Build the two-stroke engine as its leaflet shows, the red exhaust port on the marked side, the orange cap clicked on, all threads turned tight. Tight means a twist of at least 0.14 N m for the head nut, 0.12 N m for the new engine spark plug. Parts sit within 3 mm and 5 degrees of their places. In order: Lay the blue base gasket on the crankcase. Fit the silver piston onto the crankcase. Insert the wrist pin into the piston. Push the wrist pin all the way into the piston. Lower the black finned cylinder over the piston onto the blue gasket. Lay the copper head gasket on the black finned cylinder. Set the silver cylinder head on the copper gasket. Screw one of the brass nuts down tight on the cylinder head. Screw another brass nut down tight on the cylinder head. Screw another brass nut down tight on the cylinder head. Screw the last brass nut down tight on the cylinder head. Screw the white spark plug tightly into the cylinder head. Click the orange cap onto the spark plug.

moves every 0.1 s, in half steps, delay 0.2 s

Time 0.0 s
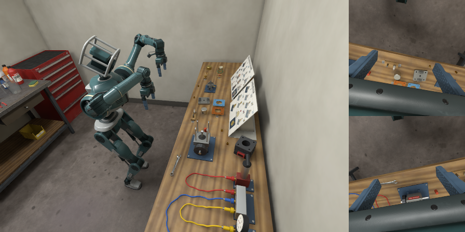C539 R449669488499600500526500596110e400625432 L467658576500600500526500597110e423611636

hold
R500494500 L500494500
R500480500e500482500 L500480500e500482500
R500464500e500464500 L500464500e500464500
R500454500e500456500 L500454500e500456500
R500450500e500456502 L500450500e498456498
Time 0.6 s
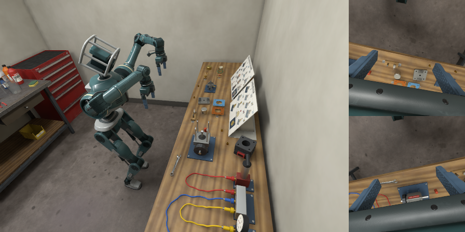C539 R449665488499600500526500596110e400624432 L467655576500600500526500597110e423610636

R500454500e500458502 L500454500e498458498
R500462500e500460500 L500462500e500460500
R500474500e500464496 L500474500e502464504
hold
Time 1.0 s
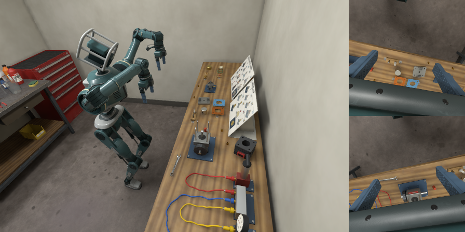C539 R449655488499600500526500596110e400614433 L467645576500600500526500597110e423600636

hold
hold
R500498500
hold
